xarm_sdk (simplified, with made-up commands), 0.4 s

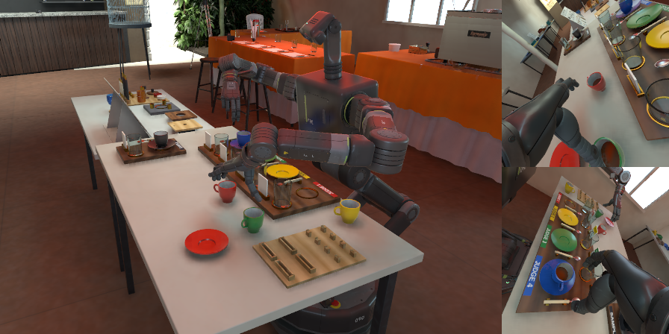R 302 -297 153, 0 0 -100, 36 93 0, 74, tips 14 2 124, 24 91 125, 6 92 126, -10 41 66, -21 39 59. L 534 227 95, 0 -5 -100, -25 97 -5, 96, tips 15 36 106, 21 -130 107, 4 -130 108, -13 -131 104, -31 -125 84. Base. Camera 976 1143 622, -42 -81 -40, -89 46 1
right.set_servo_cartesian([301.7, -296.8, 153.4, -179.9, -0.2, 158.6])
right.set_gripper_position(659)
right.move_thumb(14.5, 1.9, 124.4)
right.move_index(24.1, 91.2, 125.2)
right.move_middle(6.3, 91.6, 125.5)
right.move_ring(-9.6, 40.6, 66.1)
right.move_little(-21.5, 39.1, 59.1)
left.set_servo_cartesian([534.0, 227.5, 95.2, -177.2, -0.5, -165.4])
left.set_gripper_position(850)
left.move_thumb(14.7, 36.2, 106.0)
left.move_index(21.3, -129.6, 106.8)
left.move_middle(3.7, -130.4, 108.0)
left.move_ring(-12.8, -130.5, 104.4)
left.move_little(-30.8, -124.9, 83.6)
base.move(0.0, 0.0, 0.0)

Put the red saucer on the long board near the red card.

right.set_servo_cartesian([301.7, -296.9, 153.5, -179.9, -0.3, 158.6])
right.set_gripper_position(657)
right.move_thumb(14.6, 2.5, 124.4)
right.move_index(24.1, 91.4, 125.2)
right.move_middle(6.3, 91.9, 125.5)
right.move_ring(-9.6, 40.6, 65.7)
right.move_little(-21.2, 39.2, 58.8)
left.set_servo_cartesian([595.7, 267.4, 79.0, -177.1, 0.5, -148.3])
left.set_gripper_position(848)
left.move_thumb(14.7, 36.4, 105.9)
left.move_index(21.3, -130.2, 106.8)
left.move_middle(3.7, -130.0, 108.0)
left.move_ring(-12.7, -130.6, 104.3)
left.move_little(-30.5, -124.6, 83.6)
